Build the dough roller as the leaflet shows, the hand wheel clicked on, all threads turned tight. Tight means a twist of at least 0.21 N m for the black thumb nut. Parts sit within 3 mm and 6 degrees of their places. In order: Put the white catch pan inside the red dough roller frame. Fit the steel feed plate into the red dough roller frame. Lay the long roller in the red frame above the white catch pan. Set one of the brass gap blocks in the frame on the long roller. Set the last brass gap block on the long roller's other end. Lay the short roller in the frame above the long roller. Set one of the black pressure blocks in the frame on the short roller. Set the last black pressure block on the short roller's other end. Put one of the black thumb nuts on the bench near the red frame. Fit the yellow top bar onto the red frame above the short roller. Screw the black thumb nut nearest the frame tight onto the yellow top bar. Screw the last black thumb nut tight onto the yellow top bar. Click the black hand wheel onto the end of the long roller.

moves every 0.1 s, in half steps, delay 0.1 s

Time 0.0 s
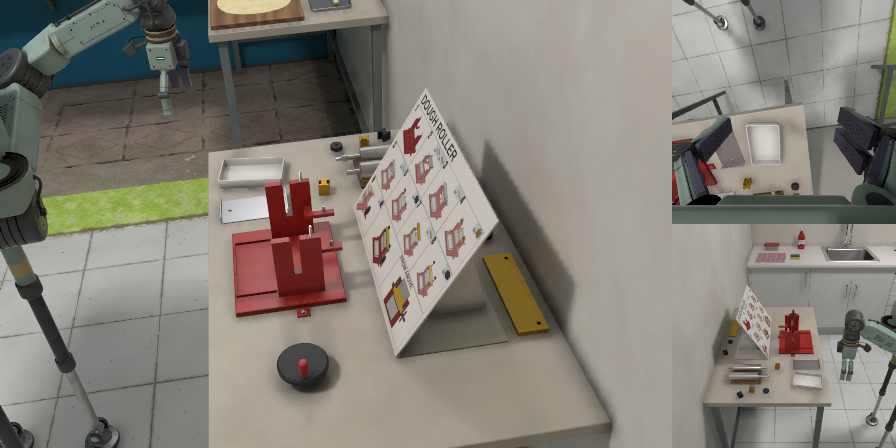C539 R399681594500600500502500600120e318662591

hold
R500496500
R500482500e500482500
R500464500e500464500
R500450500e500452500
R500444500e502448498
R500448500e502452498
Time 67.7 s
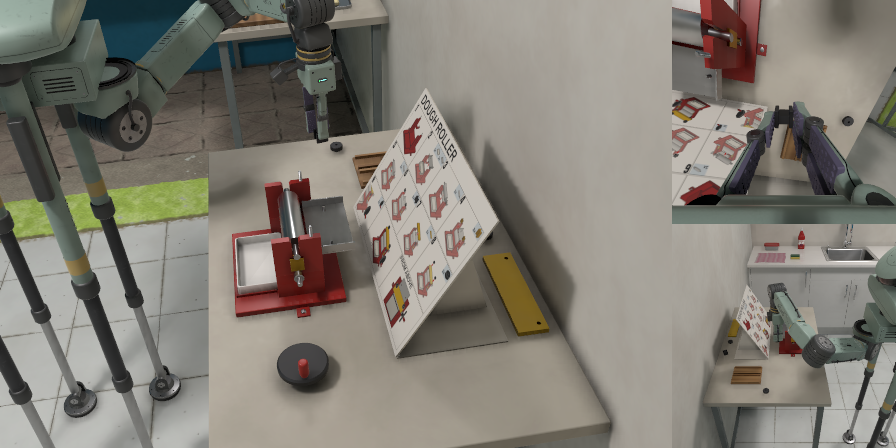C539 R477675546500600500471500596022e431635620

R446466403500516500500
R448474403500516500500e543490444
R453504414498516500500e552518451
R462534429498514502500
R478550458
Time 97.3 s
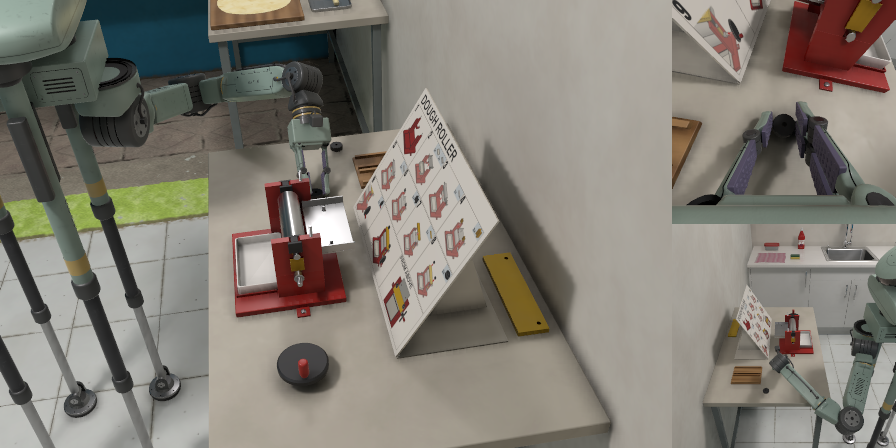C539 R475717556510568427405485473030e394703643

hold
hold
hold
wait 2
R500480500
R498456502502502500500
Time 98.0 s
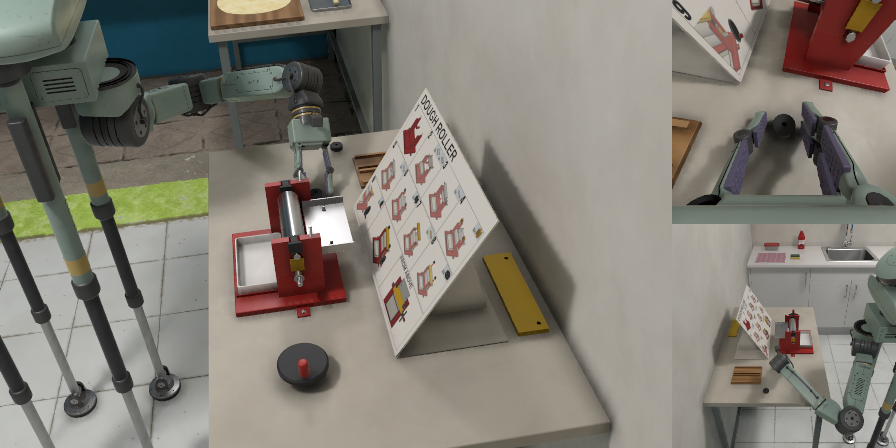C539 R475717556510568427405485473044e394703643

R493428509509510493500
R483412520519520485518
R470410538533536473500
R460418550544552464500e512404514
R453426557550562463500e511402508
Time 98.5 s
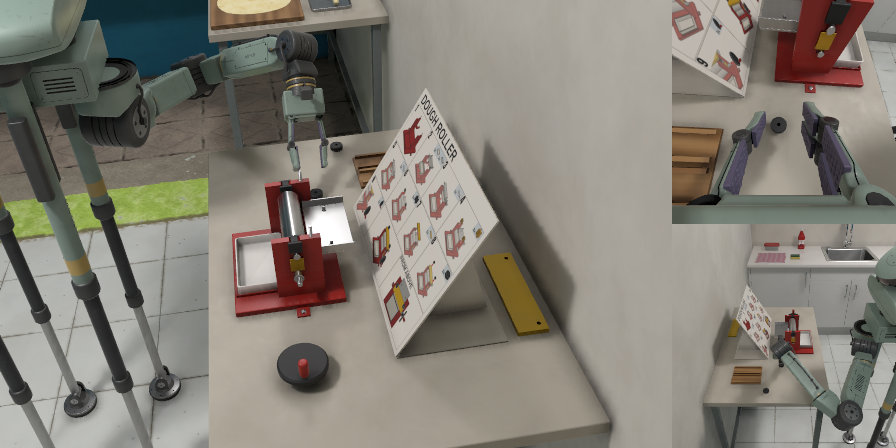C539 R471698562507578438400502490053e399685647

R450430559554568468500e509408505
R450428563553574472500e492382501
R452430563552576480500e466352497
R452430561550576488500e446330484
R455434558548574493500e447352474
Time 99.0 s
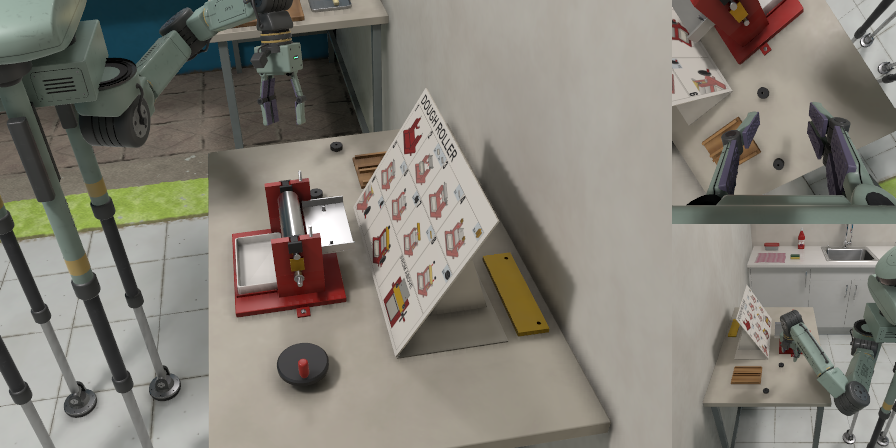C539 R458680577503597476418516554062e393653646

R462446547539560498500e469408477
R475464531526540502500
R489482519514520502500
hold
R500500502500502500500
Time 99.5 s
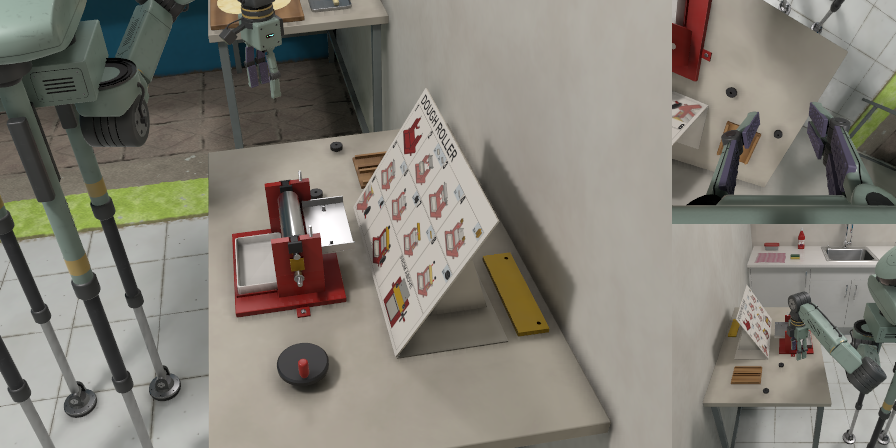C539 R451669586500600501445500584062e389640643

hold
hold
hold
B500499500
B500497500
B500495500
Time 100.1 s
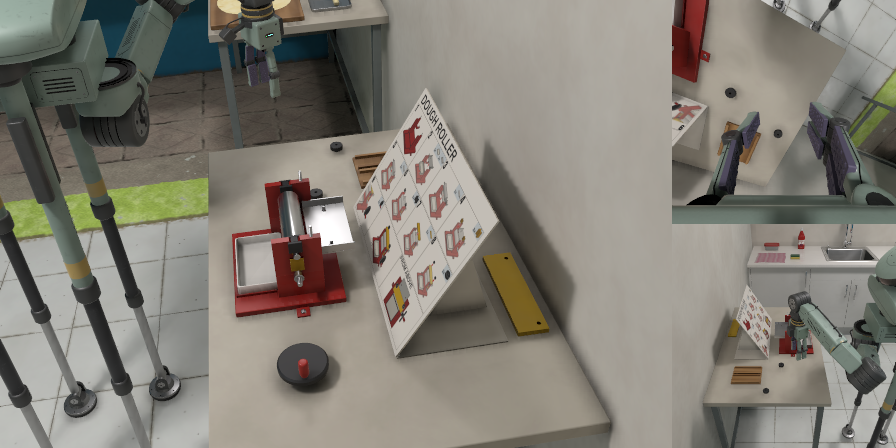C539 R451669586500600500446500584062e390640643

B500493500
B501490500
B501488500
R500500498 B501486500
B500484500
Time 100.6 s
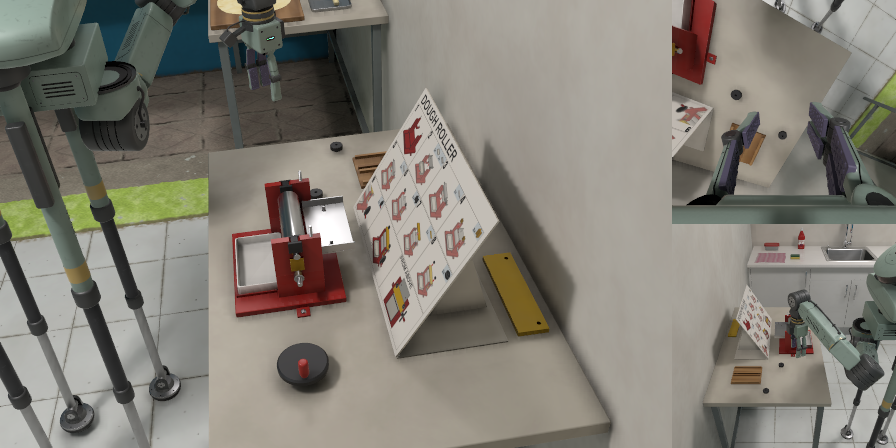C539 R453669580500600500446500584062e391641638

B501482500
B501480500
B501478500
B501476500
B501474500
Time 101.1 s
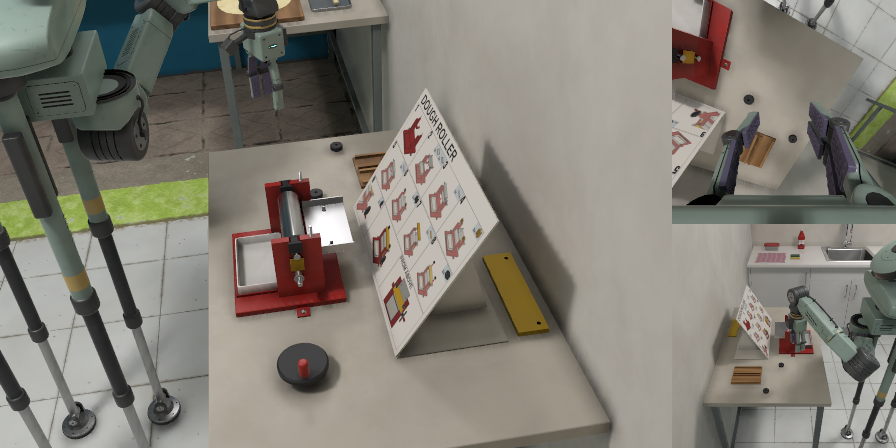C539 R454669570500600500446500584062e393640627

B501472500
B501470500
B501468500
B502466499
B502465499
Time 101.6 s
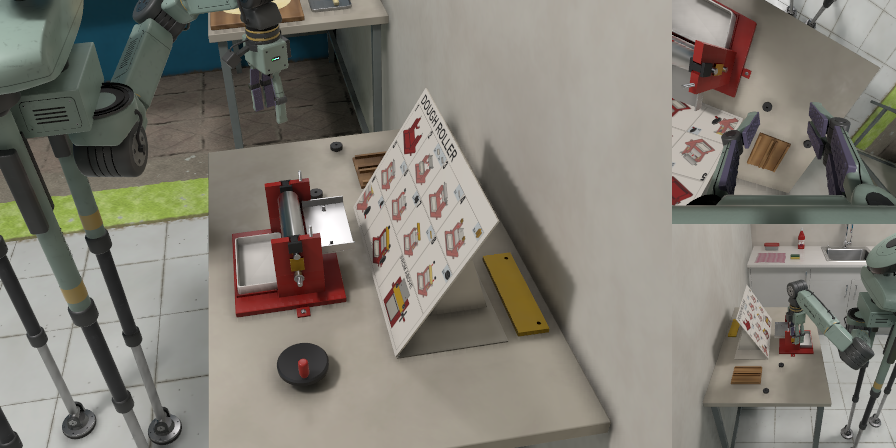C539 R457669554500600500446500584062e396640612

B502465500
B501463500
B501461500
B502458500
B502458500
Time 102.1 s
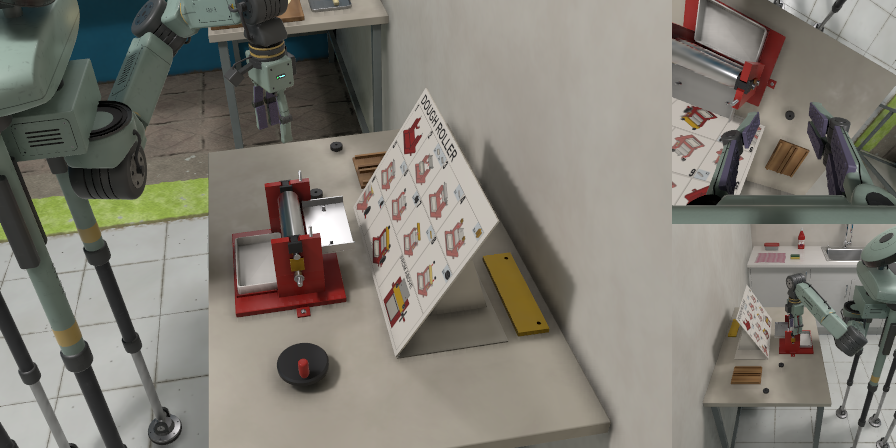C539 R461669535500600500446500584062e399640593

B502457500
B502456500
B502455500
B502455500
B502453500
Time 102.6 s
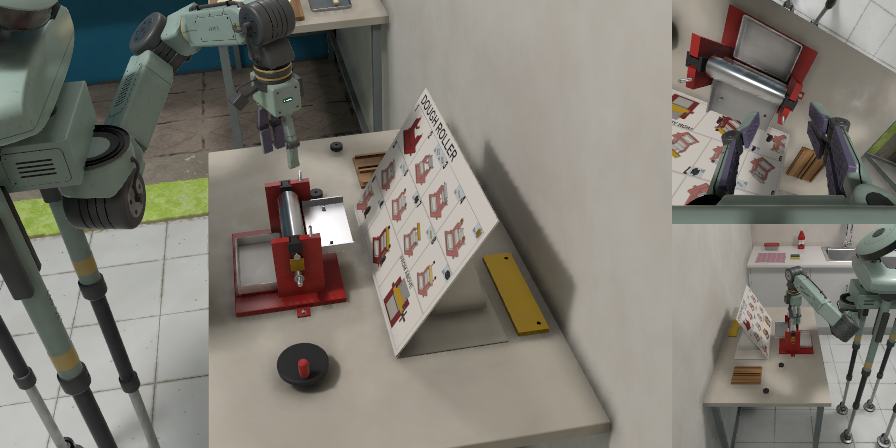C539 R465669514500600500446500584062e404640571

B502452500
B502452499
B502452499
B502452500
B502452500
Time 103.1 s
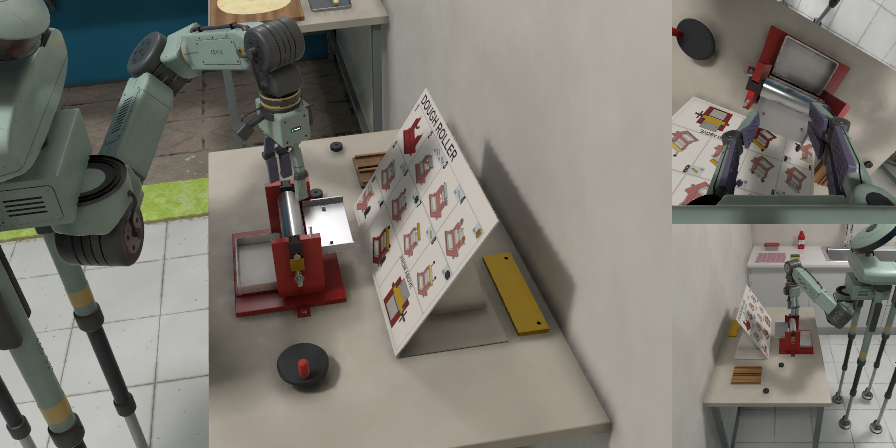C539 R470669491500600500446500584062e408640551

B502450500
B502451500
B503450500
B503450500
B502450500
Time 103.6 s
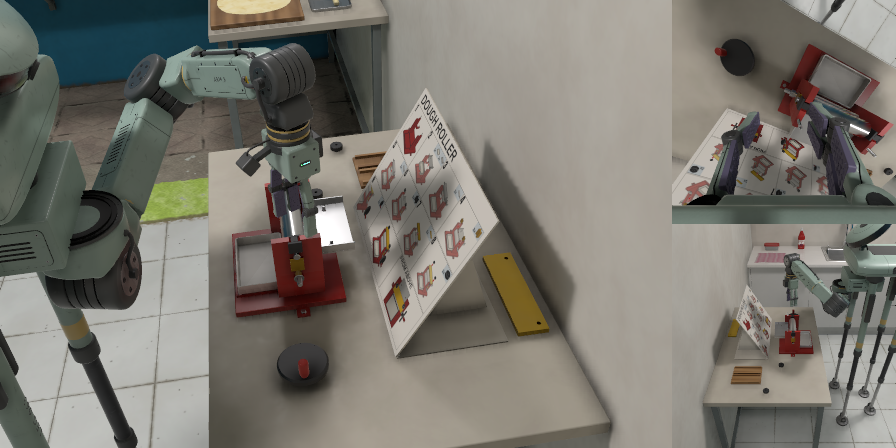C539 R475669464500600500446500584062e414640522

B502450500
B502451499
B502452499
B502453500
B502453500
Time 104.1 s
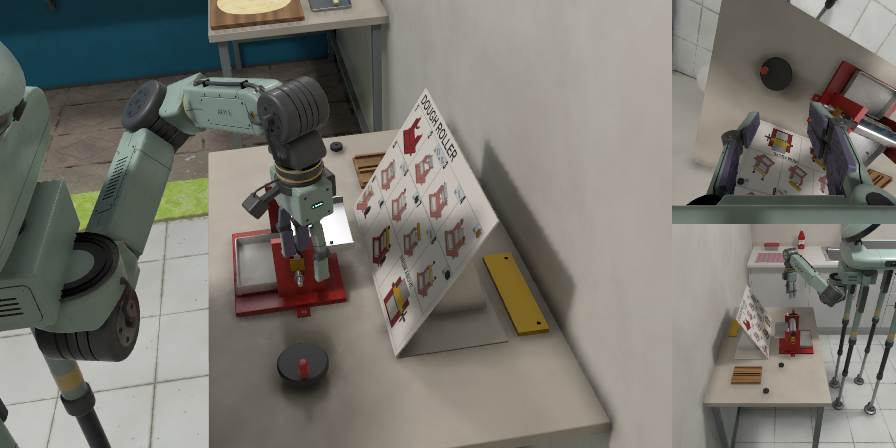C539 R480669439500600500446500584062e418640497

B502453500
B502455500
B502456500
B502456500
B502458500
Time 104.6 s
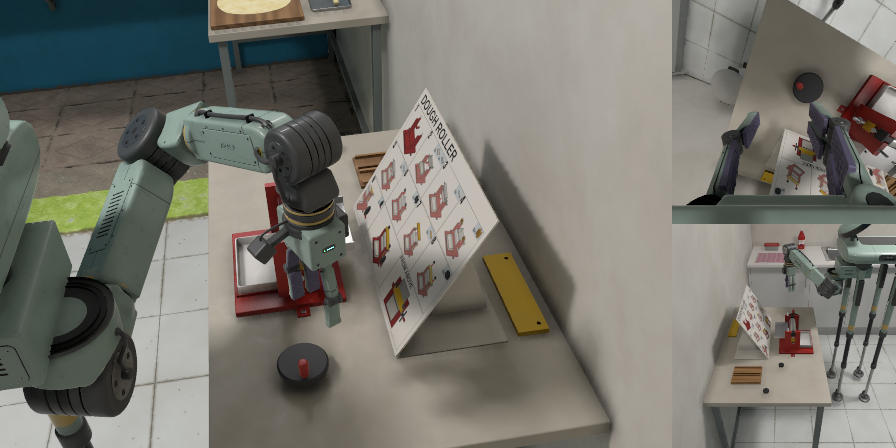C539 R484669416500600500446500584062e423640474

B502458500
B502460500
B501462499
B501463500
B501464500
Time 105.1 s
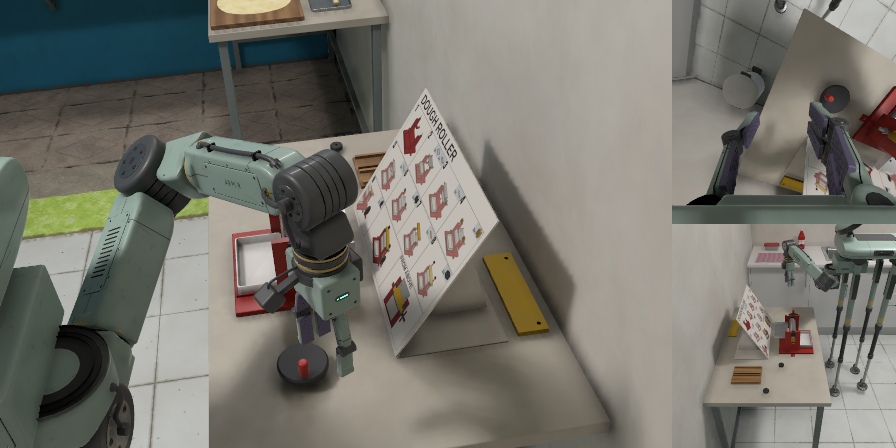C539 R488669396500600500446500584062e426640454

B502466500
B502468499
B502469500
B501471500
B501473500
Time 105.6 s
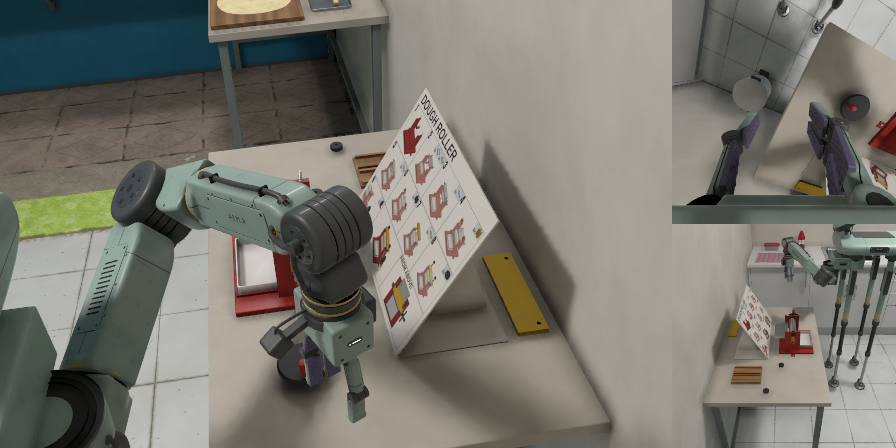C539 R491669380500600500446500584062e430640438

B501475500
B501476500
B501478500
B501481500
B501483500
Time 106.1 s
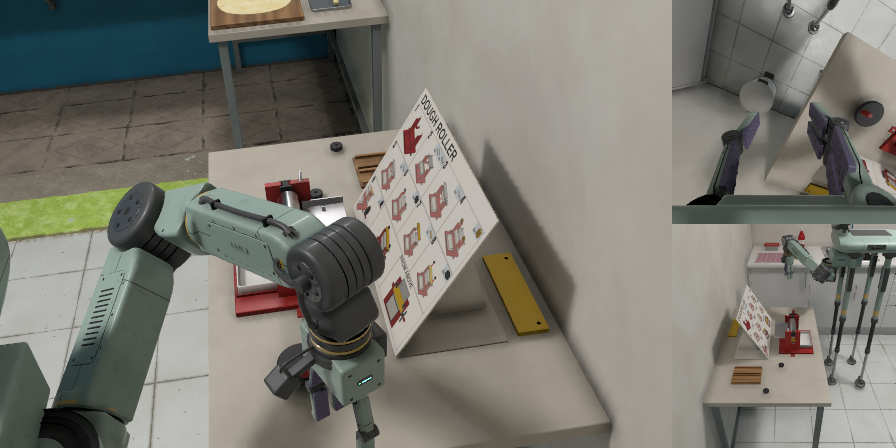C539 R493669368500600500446500584062e432640426

B501485500
B500487500
B500489500
B500491500
B501493500
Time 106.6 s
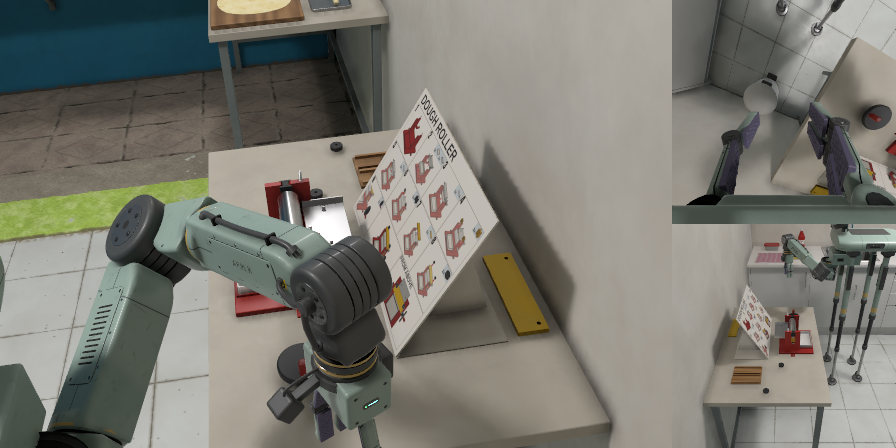C539 R494669363500600500446500584062e433640421

B500495500
hold
hold
hold
hold
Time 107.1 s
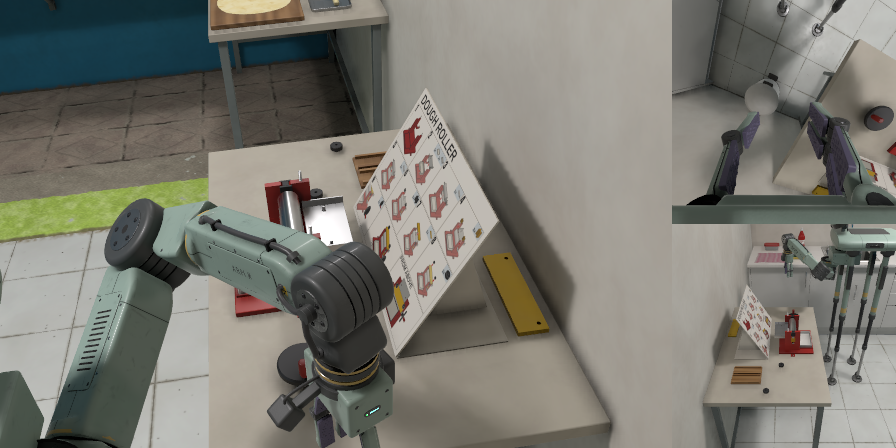C539 R494669361500600500446500584062e433640419

hold
R511490510502510500500e497484493
R527484524506524501500e500474490
R550498544512548502500e514482490
R571522562516566502500e525496494
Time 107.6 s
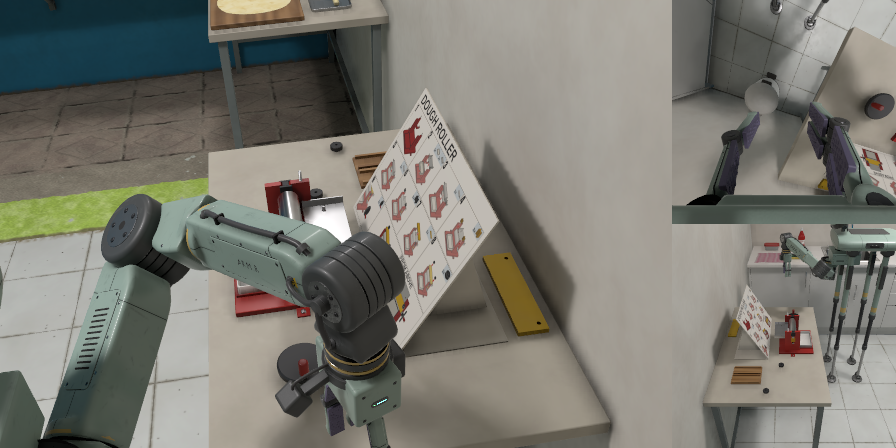C539 R498667364500600503456497590062e433638418

R582540573517576505500e537514498
R585544578519580505500e531504495
R583544576521580507500e535506493
R581540575521578509500e541514494
R585542576520580513500e549526495
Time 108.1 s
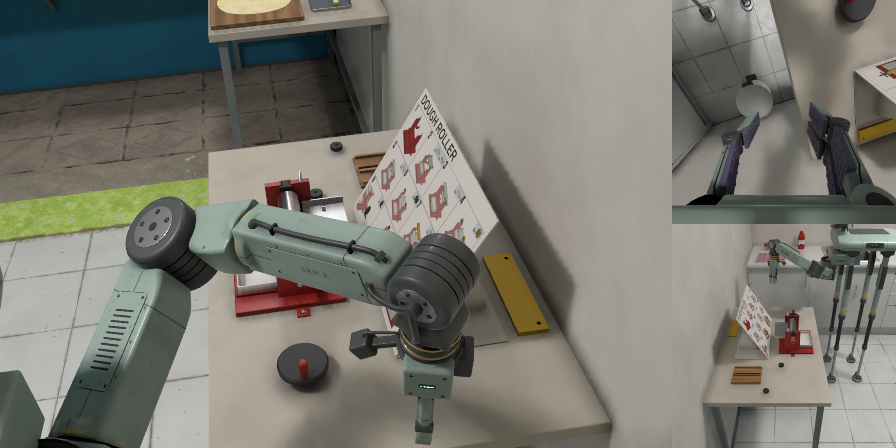C539 R520678384501598520528481594062e444640416

R585542576520578515500e548524493
R583544576522578517500e548522489
R583544576523576520500e547520487
R583542576521572521500e547514483
R583542580521568523500
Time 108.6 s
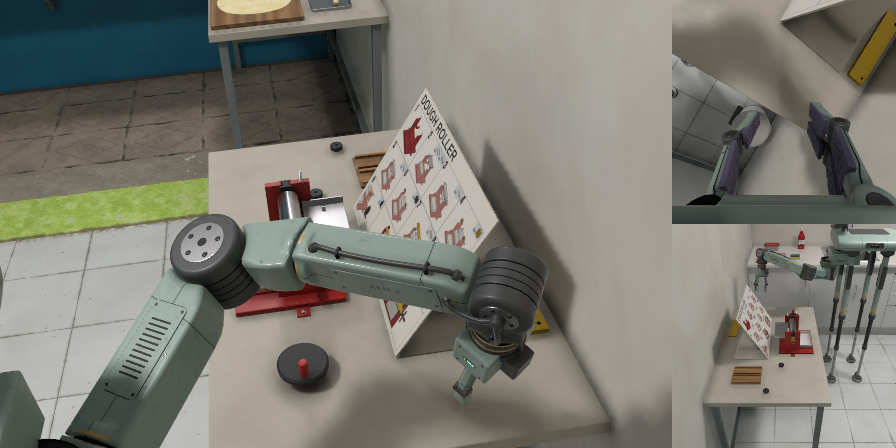C539 R541689404502594535583479552062e456645413

R576542587519560521500
R569542592516550517500
R560538598510534512500
R549536601507520507500e526524490
R543536604504510503500e524526490
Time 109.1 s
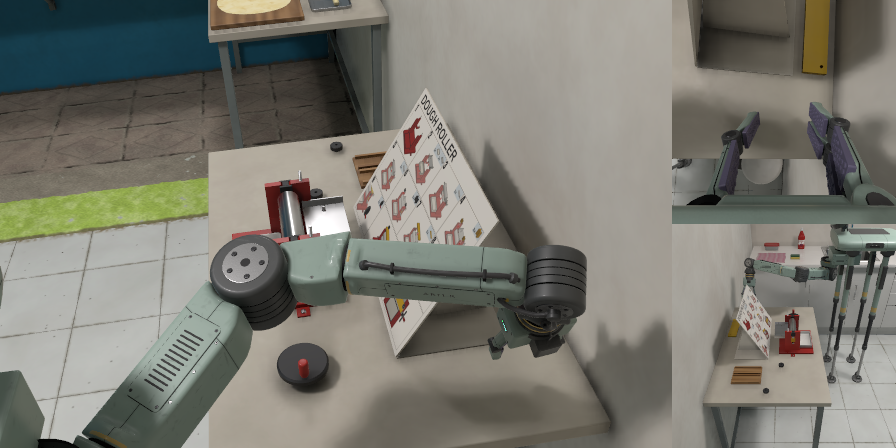C539 R557698425502590543598489518062e465650410

R538536605502504498500e532536489
R536538607
R532540594
R522540564
R515538537
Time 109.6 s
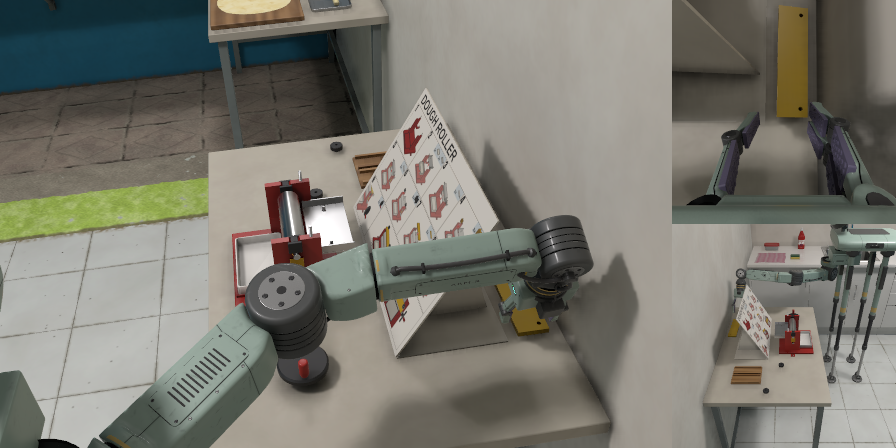C539 R566708451503590544598490515062e476660404

R508526515
hold
hold
hold
R507508507
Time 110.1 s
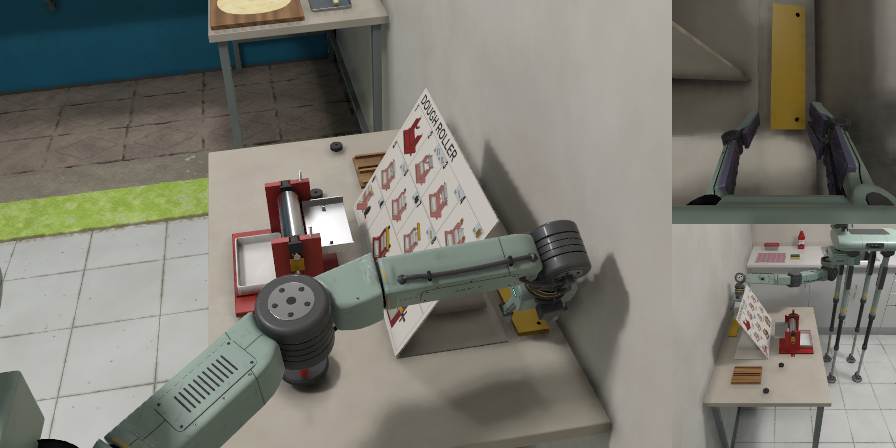C539 R567711453504590544598489515062e477662404

R512518514500502500500
R510526512
R505526507
R502522502
R500516500
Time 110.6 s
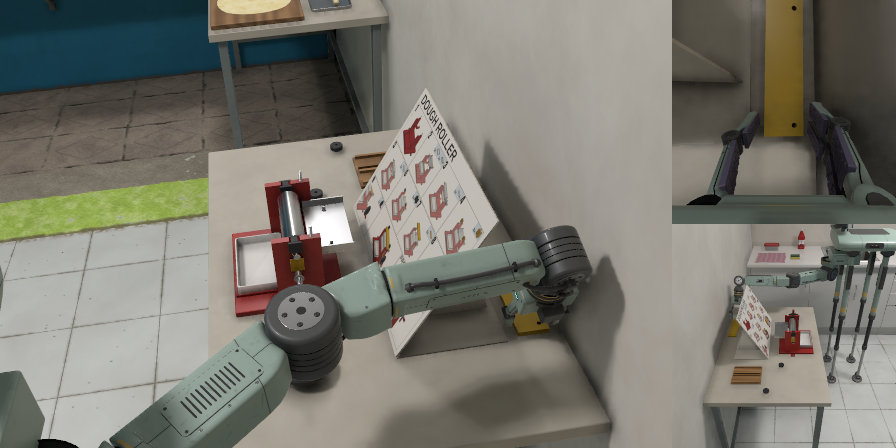C539 R568717455504590544598489514062e480665402

R500510500
hold
hold
R500500500500500500481
hold
hold
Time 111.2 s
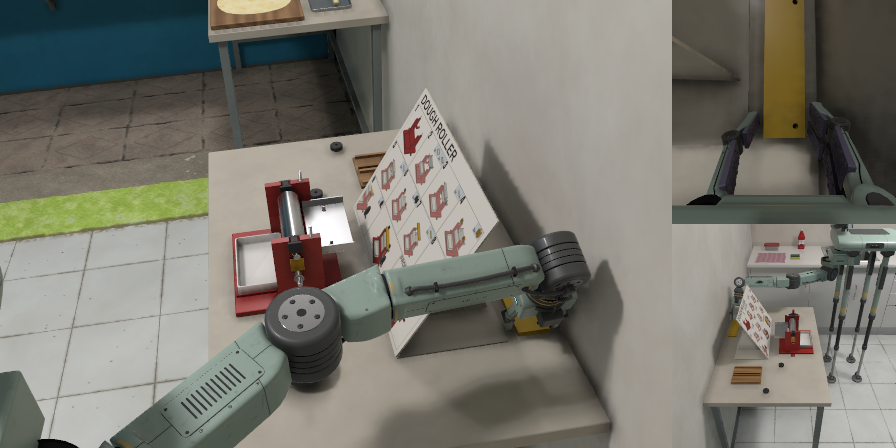C539 R568718455504590544598489514061e480666402

hold
hold
hold
hold
hold
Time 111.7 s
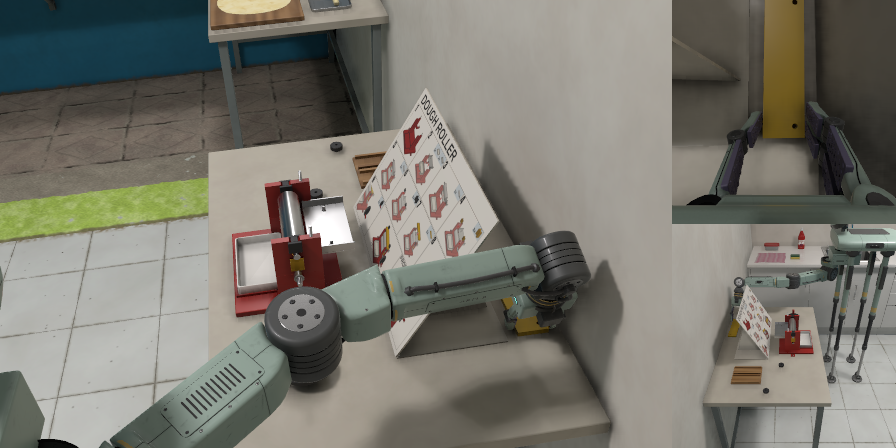C539 R568718455504590544598489514054e479666402

R499498480
R500498458
R504498438500502500500e486490512
R506498432e491486507
R505498430
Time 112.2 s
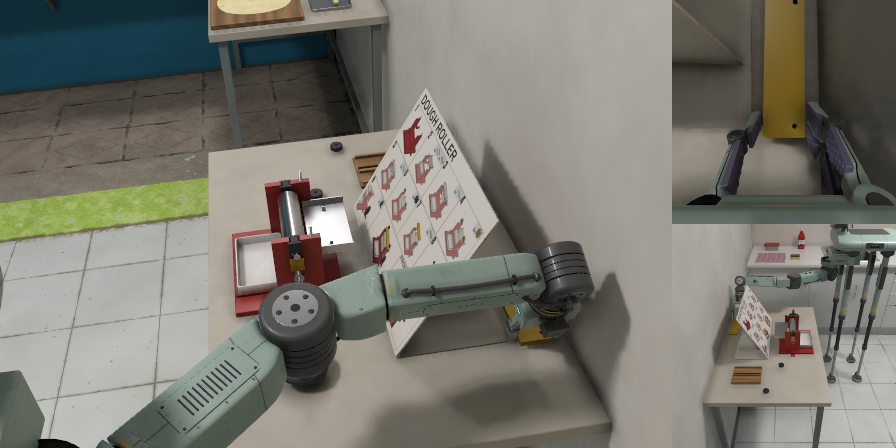C539 R569718447504589545599489513054e477664404

R505498428500502500500
R505498428
R505498430500502500500
R505498430498504500500
R505498430e505494495
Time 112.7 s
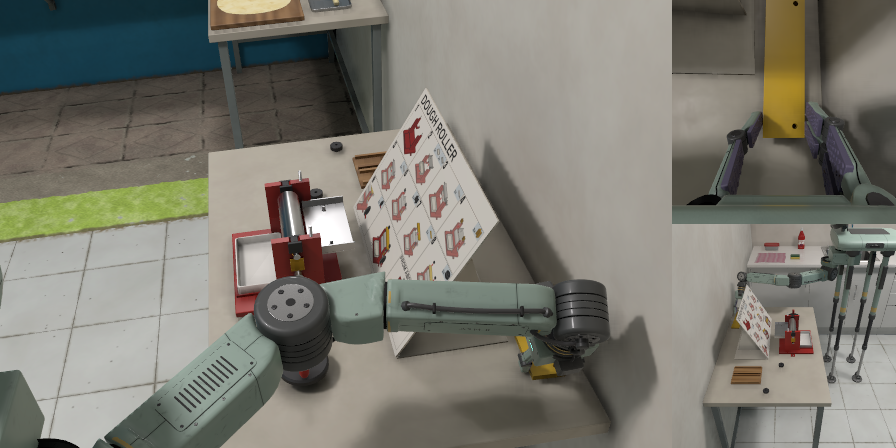C539 R570718429505589545599489512054e476664404

R501500427500508500500e500492498
R493498430500512500500e493492505
R477500438500518502500e473490518
R464498444500526502500
R451500452500534500500
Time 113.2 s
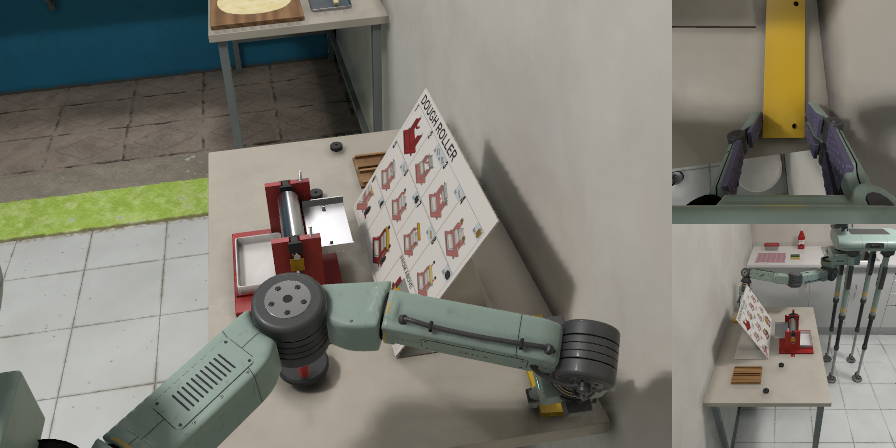C539 R568718411510589544599489500054e472661407

R443498461498538500500
R438498472498540502500
R434498480500540502500
R432500492500542502500e411492541
R431500500500542502500
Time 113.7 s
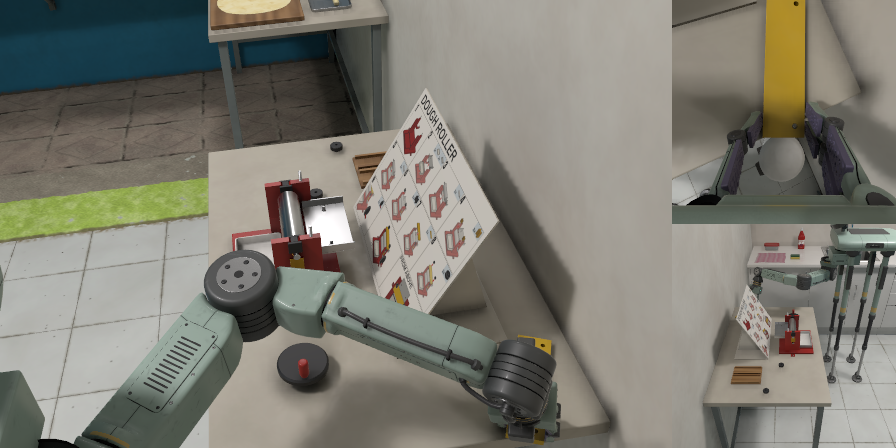C539 R553718403524589538594489466054e453660418

R432500510500542502500
R433500514500540500500
R443500517500536500500
R453500519500530502500
R474500512500516502500
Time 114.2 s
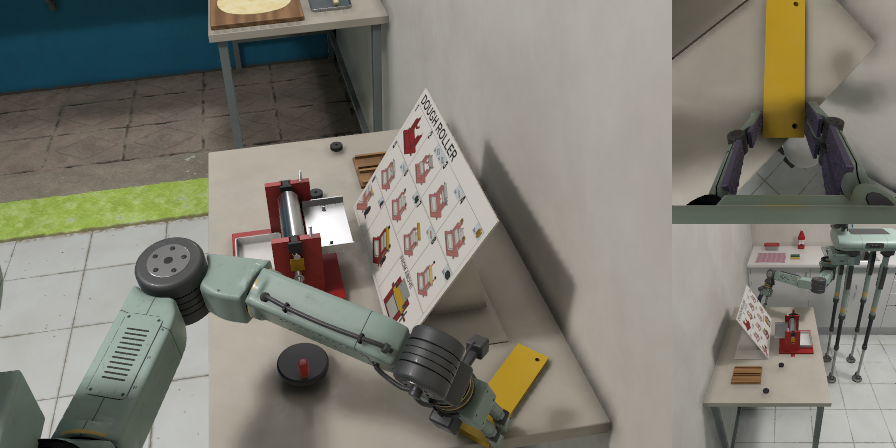C539 R536718406536589527576489436054e429662425

hold
hold
hold
R500500502498500500514
hold
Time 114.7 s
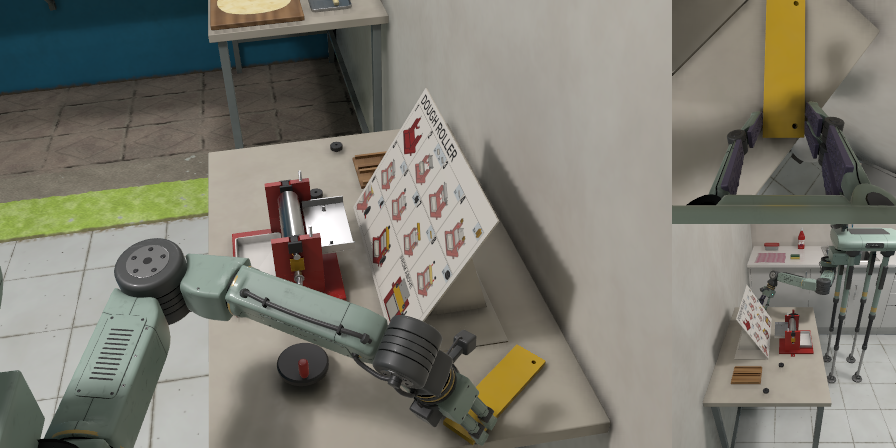C539 R534718407537589526573489432054e428662425

hold
hold
hold
hold
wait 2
R504478503500500502500
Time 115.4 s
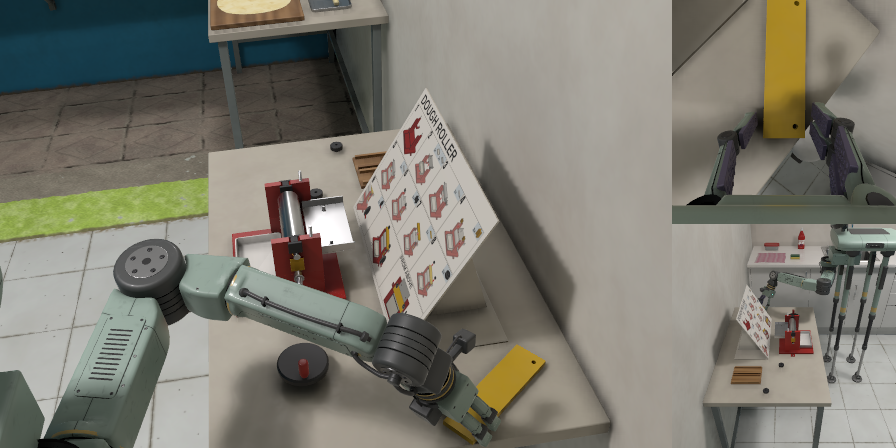C539 R534718407537589525573488432068e427663425

R511458510497500508503e515470494
R533450533489502521503
R556462555481504533500
R565476563476504539500
R562490558476504537500
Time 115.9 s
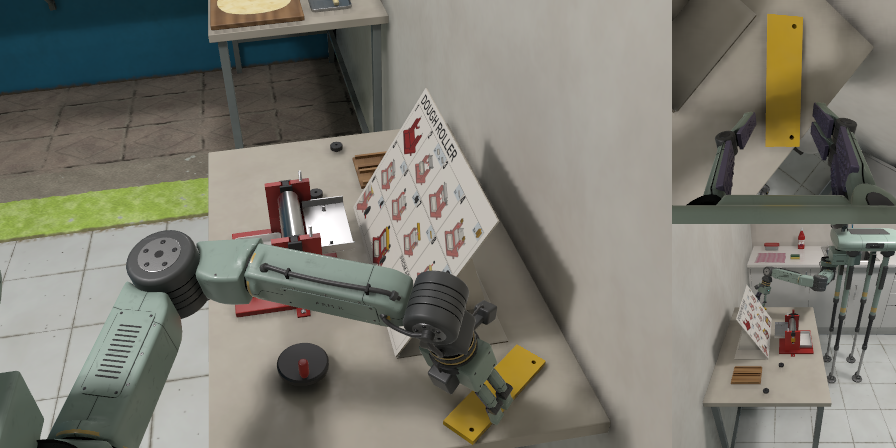C539 R542709415522596515573494432071e443657421

R551500550479504531500
R539518538484502524500
R525528524492500515500
R510522512
R501506506502500502500
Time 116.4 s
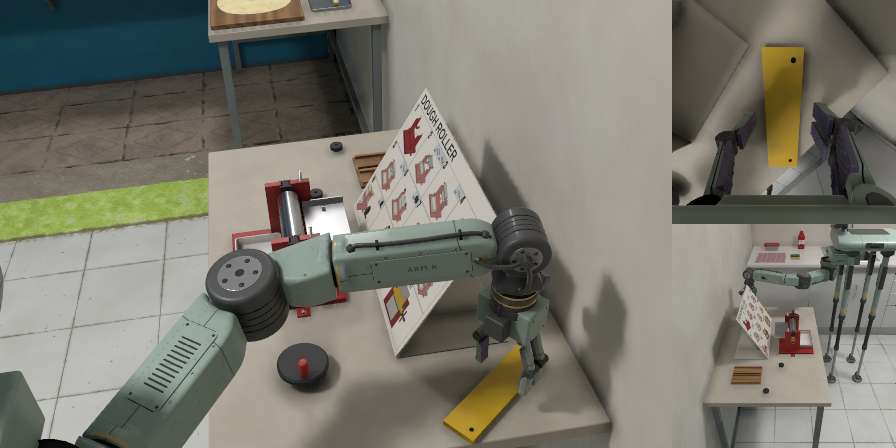C539 R552712424500600500572500431071e463661413

hold
hold
R500522502e493504503
R498540502e495512505
R498542502
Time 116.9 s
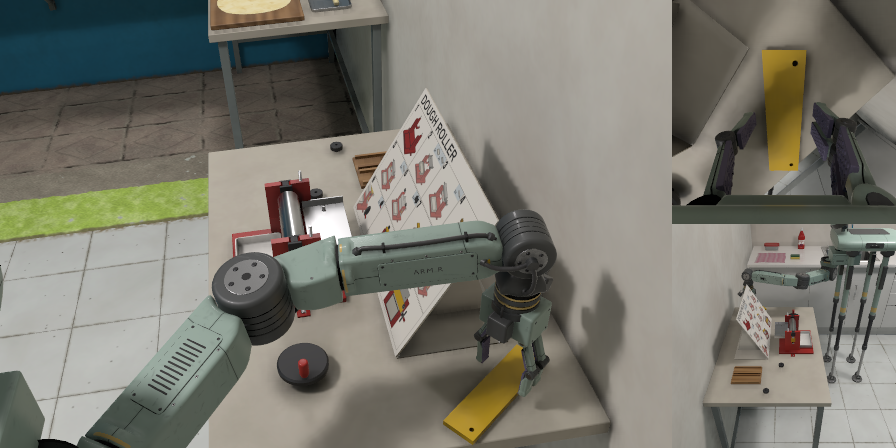C539 R552714425500600501572501431071e462661414

R500528500
R500514500
hold
hold
R500500500500500498472
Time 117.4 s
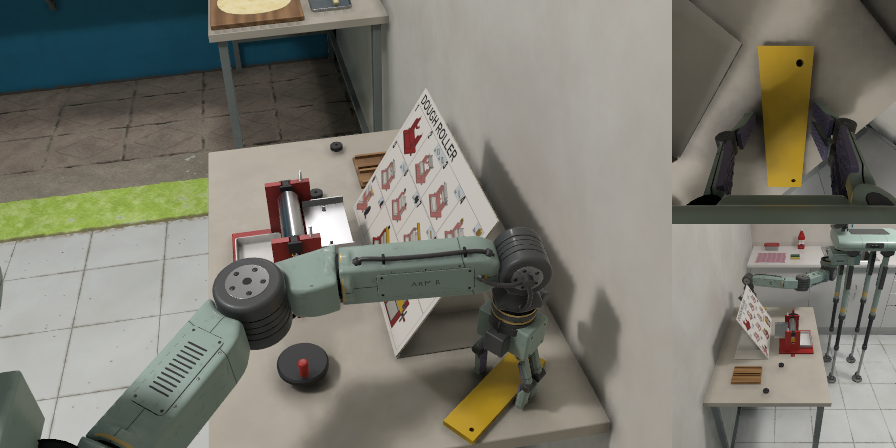C539 R552720425500600501572501431071e462664414

hold
hold
hold
hold
hold
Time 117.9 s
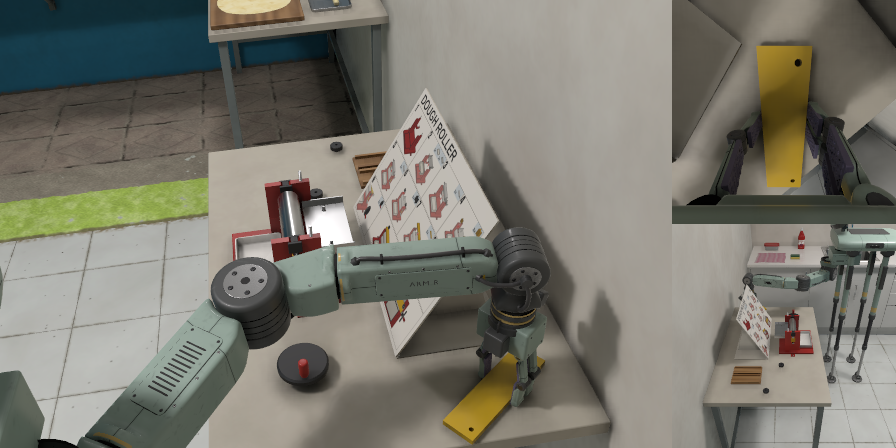C539 R552720425501600501572500431054e462664415

hold
hold
hold
hold
R498480500
R495458495
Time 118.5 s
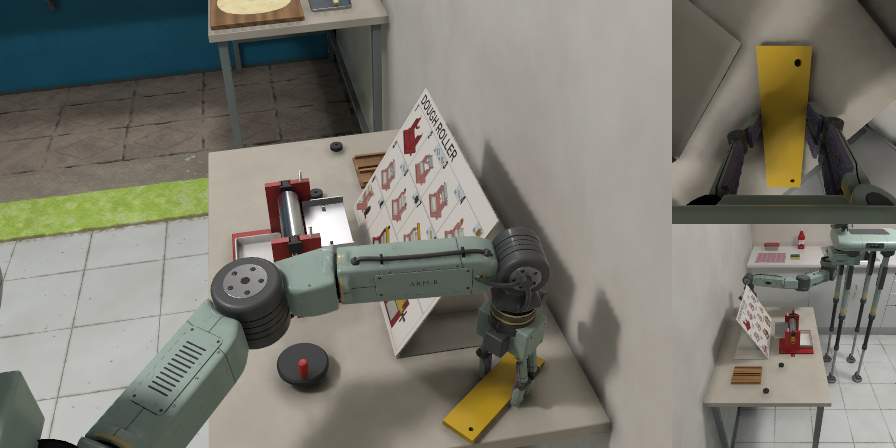C539 R552719425501600501572500431053e461663415

R475438476
R452430456e453460517
R434434445500492502500e436458521
R422438443498482502500e432460520
R419438449498468502500e429462517
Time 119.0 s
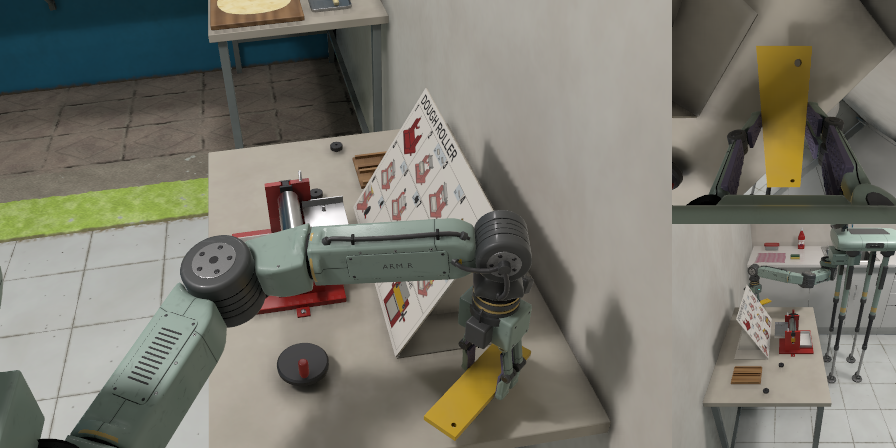C539 R540703415501600502576500435053e449654418

R417428459498456502500e429456511
R420420469498446502500e435450504
R422414478498440502500e434446498
R424412482498436502500e434442492
R426414482498436502500e435444488
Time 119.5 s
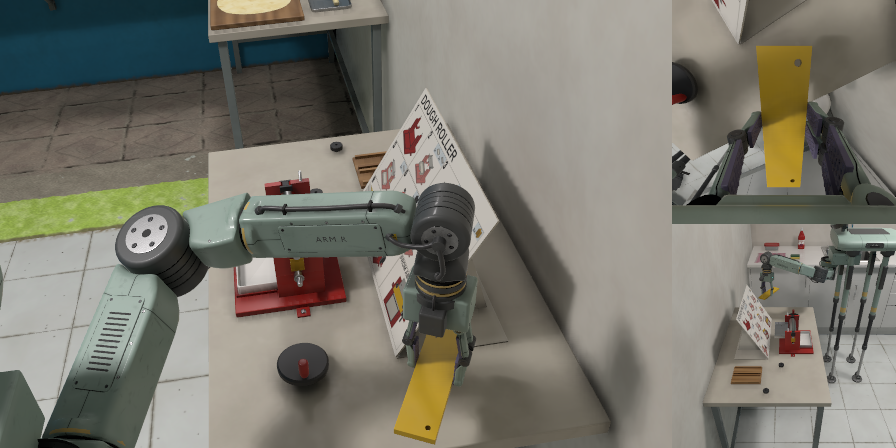C539 R519684407501600501597500477053e431642419

R426416482498436502500e441460491
R428422483498438502500e448476494
R445454488498452502500
R465486493498468502500e473506504
R482502497498484502500e489514506
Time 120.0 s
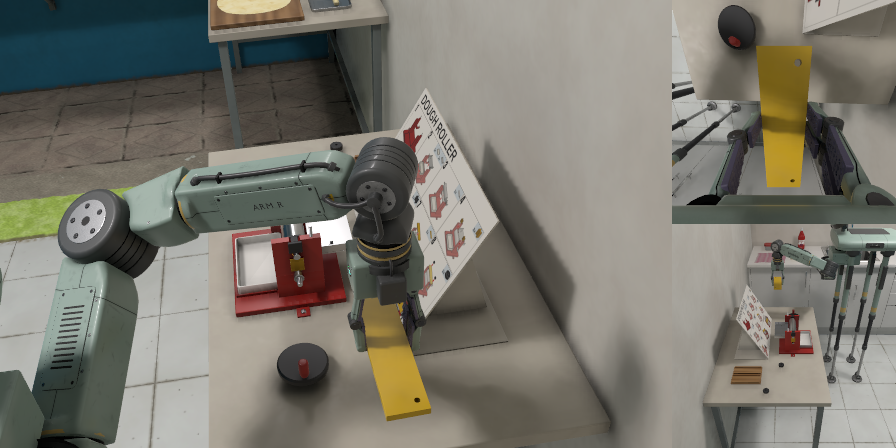C539 R504670404500600501598500522053e419636418

R494502499
hold
hold
hold
Re505516507
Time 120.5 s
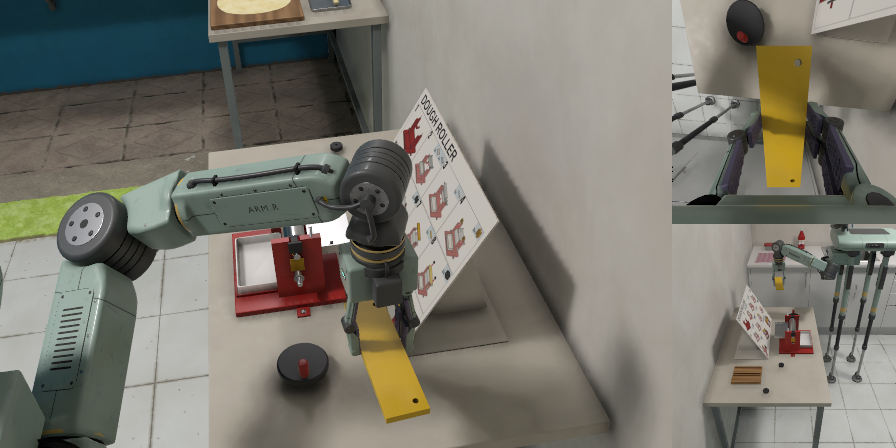C539 R503670404500600500597500524053e419637419

Re510530512
hold
hold
hold
hold
B500502500
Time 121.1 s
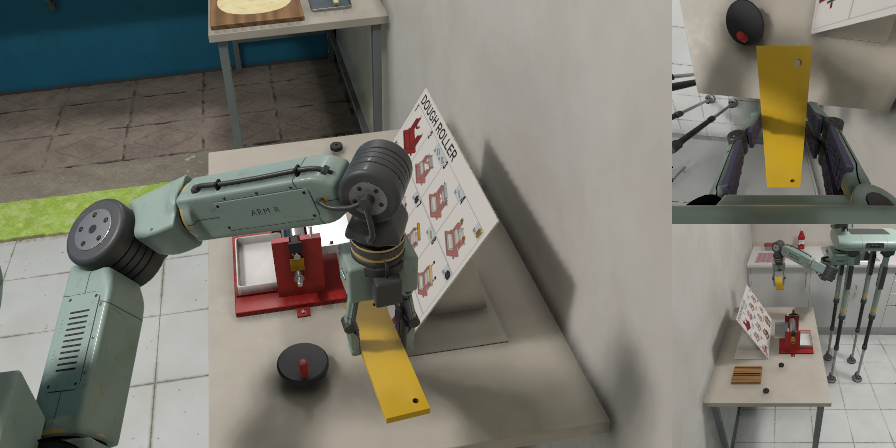C539 R503670404500600500597500524053e421641420

B499505500
B498508499
B498511499
B498514499
B497517499
